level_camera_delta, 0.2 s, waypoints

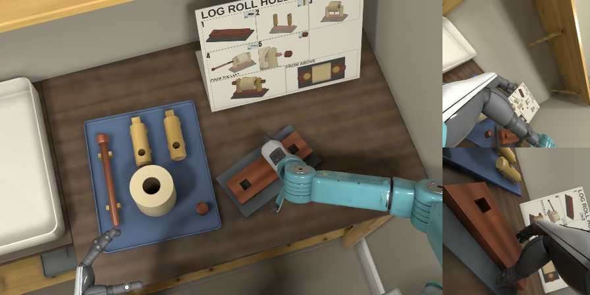R 157 1334 452, 30 93 23, -60 0 80, 88, tips 16 -4 125, 21 99 126, 4 98 125. L -186 1092 162, 86 -17 48, 47 -9 -88, 96, tips 15 12 123, 21 -106 124, 4 -106 125. Base. Camera 1370, 0 94 34, 100 0 0

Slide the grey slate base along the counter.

R500500500500500500467t503520500i500486502m500483500
